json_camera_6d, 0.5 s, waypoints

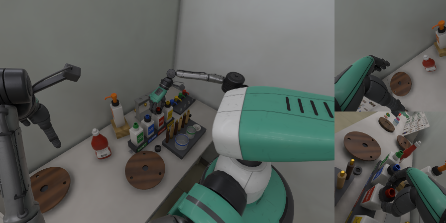R -55 -8 899, -6 73 68, -71 45 -54, 35, tips 15 19 125, 24 71 125, 7 68 126, -10 40 66, -22 39 60. L -310 47 397, -6 72 69, 74 50 -45, 96, tips 15 12 123, 21 -106 124, 4 -106 125, -13 -107 122, -28 -104 102. Base. Camera 800, 7 -72 -69
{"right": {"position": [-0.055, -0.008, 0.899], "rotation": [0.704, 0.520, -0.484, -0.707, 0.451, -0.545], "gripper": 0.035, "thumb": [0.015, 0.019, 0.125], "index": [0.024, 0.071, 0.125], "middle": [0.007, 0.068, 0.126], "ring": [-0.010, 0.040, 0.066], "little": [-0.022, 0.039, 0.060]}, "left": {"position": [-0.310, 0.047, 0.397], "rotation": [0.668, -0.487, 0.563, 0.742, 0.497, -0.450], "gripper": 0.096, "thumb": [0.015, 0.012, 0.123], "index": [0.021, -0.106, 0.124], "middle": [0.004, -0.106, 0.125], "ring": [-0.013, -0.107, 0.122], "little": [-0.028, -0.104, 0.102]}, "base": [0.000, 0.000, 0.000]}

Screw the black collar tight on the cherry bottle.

{"right": {"position": [-0.054, -0.007, 0.899], "rotation": [0.571, 0.590, -0.571, -0.819, 0.353, -0.453], "gripper": 0.017, "thumb": [0.016, 0.037, 0.121], "index": [0.023, 0.061, 0.124], "middle": [0.006, 0.061, 0.123], "ring": [-0.010, 0.040, 0.062], "little": [-0.020, 0.039, 0.055]}, "left": {"position": [-0.310, 0.047, 0.396], "rotation": [0.666, -0.481, 0.569, 0.743, 0.496, -0.450], "gripper": 0.096, "thumb": [0.015, 0.012, 0.123], "index": [0.021, -0.106, 0.124], "middle": [0.004, -0.106, 0.125], "ring": [-0.013, -0.107, 0.122], "little": [-0.028, -0.104, 0.102]}, "base": [0.000, 0.000, 0.001]}
